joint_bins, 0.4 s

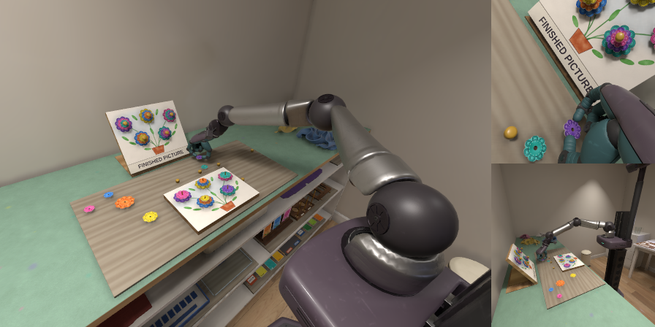R joints 25 84 65 57 -57 37 -22, 749 95 27, 0 0 -100, 75 66 0, 11, tips 18 28 107, 18 64 108, 6 43 68, -9 40 60, -21 40 54. Torso joints 743. Base. Camera -3 366 542, 69 -47 -56, -51 -86 9

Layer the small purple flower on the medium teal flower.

155 74 105 207 113 95 208 0 128 128 128 128 128 128 128 128 125 128 129 126 128 129 126 128 128 128 128
